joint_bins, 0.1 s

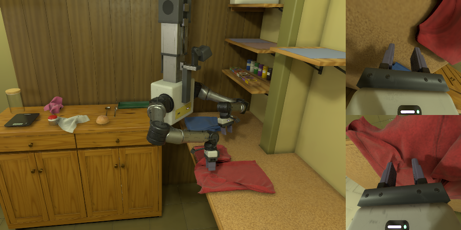R joints 94 57 -110 121 69 -81 26, 462 -297 58, 18 -20 -96, -64 72 -27, 39. L joints 71 25 -73 126 69 -108 66, 404 52 124, 21 1 -98, -44 -89 -10, 40. Torso joints 409. Base. Camera 955 -1431 891, -51 77 -39, 83 56 2

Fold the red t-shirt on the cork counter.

130 128 131 130 135 127 129 120 129 128 129 128 129 127 128 110 126 128 128 128
